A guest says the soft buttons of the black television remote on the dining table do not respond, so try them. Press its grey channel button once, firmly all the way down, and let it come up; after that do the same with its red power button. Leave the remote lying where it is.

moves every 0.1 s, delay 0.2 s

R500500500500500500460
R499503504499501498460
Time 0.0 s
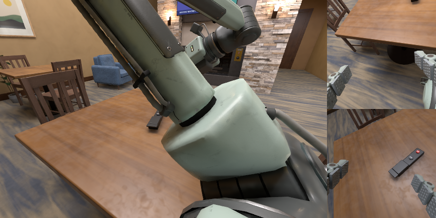C525 R505527368436558551577541549116e471470298 L420534264498561579600508496116e390552158

R497508511498502496460
R493515520496502493500
R492520527495503490460
R491523529494504489460
R491524529495504489460
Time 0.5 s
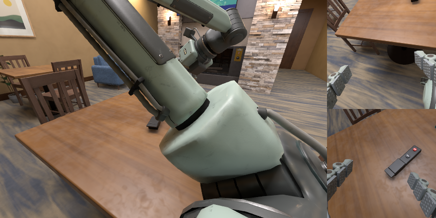C525 R502533376444567550582536544092e465476301 L420534264498561579600508496116e390552158

R491525529495504488460
R492525528494505488460
R492526527494505489460
R493527527495504489467
R493528526495504488500
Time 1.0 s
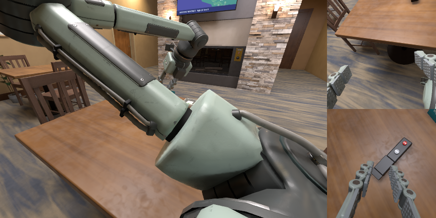C525 R498545390463581545591522535026e458489305 L420534264498561579600508496116e390552158

R493529524495504488500
R494528521495504490500
R496525517496504491500
R498520512497503493500
R498516507498502495500
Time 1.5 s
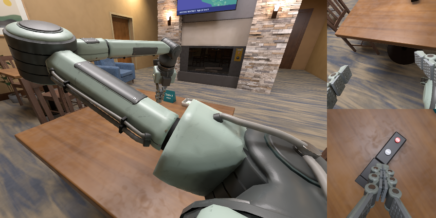C525 R494562404485591538596505526000e452507312 L420534264498561579600508496116e390552158

R499510504499501497500
hold
hold
R501500500500500500500
R500500500
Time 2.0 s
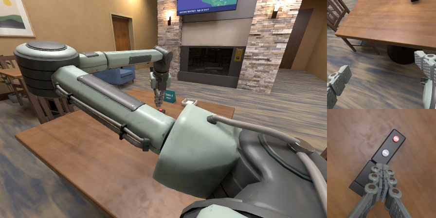C525 R493566406491593536597500524000e451511313 L420534264498561579600508496116e390552158

R500501502
R499506512
R499513522
R498521526500501500500
R498524524
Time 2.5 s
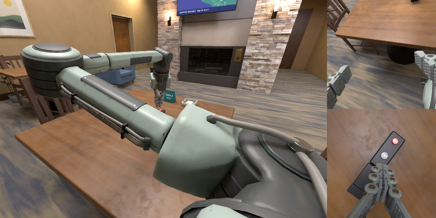C525 R493569411491593536597500524000e453513317 L420534264498561579600508496116e390552158

R499524516e505510511
R500522508
R499517503
R500514501
R500511500
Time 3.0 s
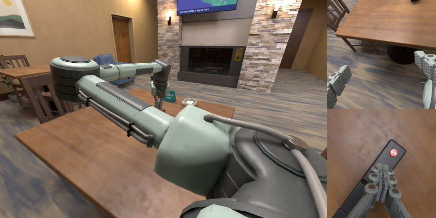C525 R492580418491593536597500523000e455518323 L420533264498561579600508496116e390552158

R500510499
hold
hold
R500499500
R500490501
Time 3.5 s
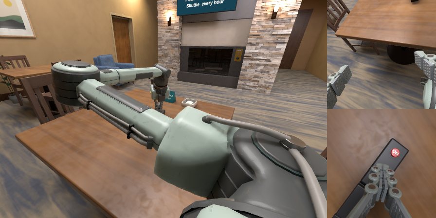C525 R492583419491592537597500524000e455520323 L420534264498561579600508496116e390552159

R501485505500501500500
R503485511
R504491521501502500500
R505498527
R505505523501502500500
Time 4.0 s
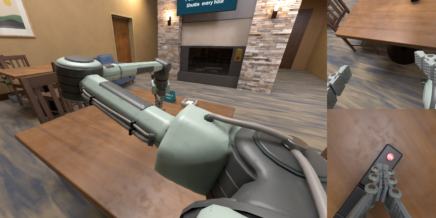C525 R493577424492593537598500522000e457518326 L420533264498561579600508496116e390552158

R503510515
R501512507
R500513502
R500512500
R500510499
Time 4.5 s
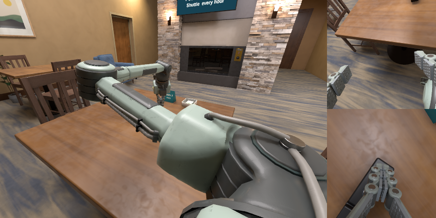C525 R495582431493592538598500520000e461521332 L420533264498561579600508496116e390552158

R500509499
hold
hold
R500497500499500500540
R500484499499500500540
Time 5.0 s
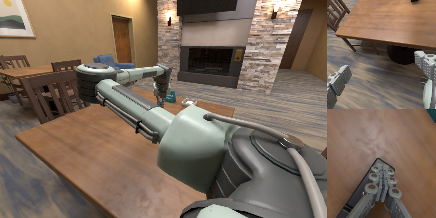C525 R495583431493592539598500520000e461522332 L420534264498561579600508496116e390552159

R501469498499500500540
R501461494500500500540
R502458488500500500540
R503457482500500500540
R504460479500500500540
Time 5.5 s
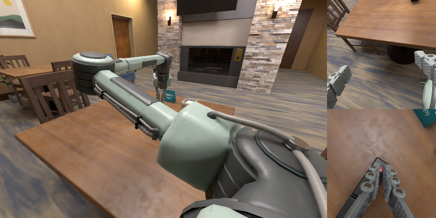C525 R495567428493592538598500520020e461514329 L420533264498561579600508496116e390552158

R504467479499500500540
R503477482499500500540
R503484486500500500540
R502492493500500500540
R500498498499500500530
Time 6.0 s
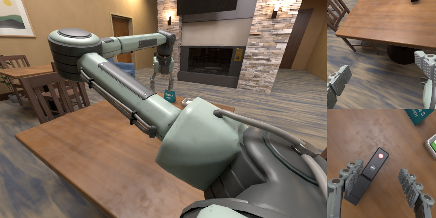C525 R497552418492592538598500520079e459506323 L420533264498561579600508496116e390552159

hold
R500500500500500500500
hold
hold
hold
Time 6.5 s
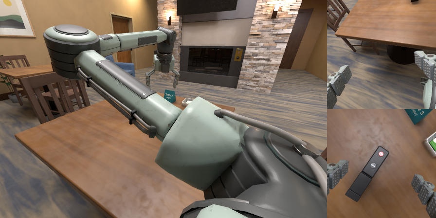C525 R497550417492592538598500520116e458505322 L420533264498561579600508496116e390552158

hold
hold
hold
hold
hold
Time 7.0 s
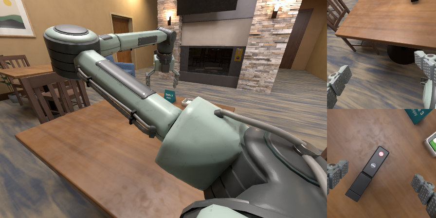C525 R497550417492592538598500520116e458505322 L420533264498561579600508496116e390552158

hold
hold
hold
hold
hold
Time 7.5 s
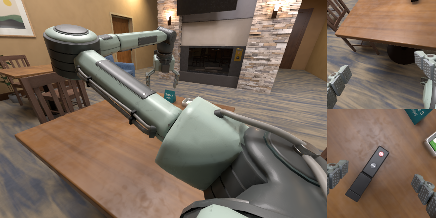C525 R497550417492592538598500520116e458505322 L420533264498561579600508496116e390552158

hold
hold
hold
hold
hold
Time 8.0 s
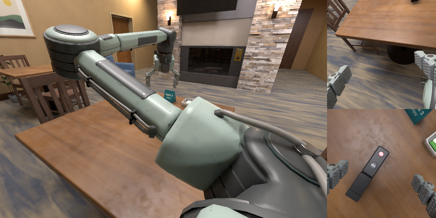C525 R497550417492592538598500520116e458505322 L420533264498561579600508496116e390552158

done
